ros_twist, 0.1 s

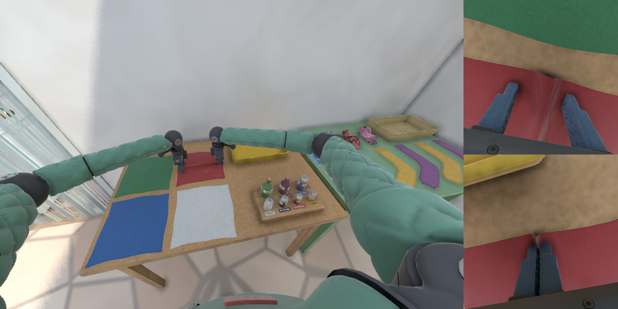R 813 -84 13, 0 0 -100, -100 5 0, 2. L 821 139 14, 0 0 -100, 100 -4 0, 54. Base. Head -12 42. Camera 147 -17 693, 72 -15 -68, -21 -98 0

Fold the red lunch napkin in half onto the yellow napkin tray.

right_twist: {linear: {x: 0.000, y: 0.000, z: 0.000}, angular: {x: 0.00, y: 0.00, z: 0.00}}
right_gripper: {position: 0.000}
left_twist: {linear: {x: 0.000, y: 0.000, z: 0.000}, angular: {x: 0.00, y: 0.00, z: 0.00}}
left_gripper: {position: 0.054}
cmd_vel: {linear: {x: 0.000, y: 0.000}, angular: {z: 0.00}}
head: {pan: 0.00, tilt: 0.00}
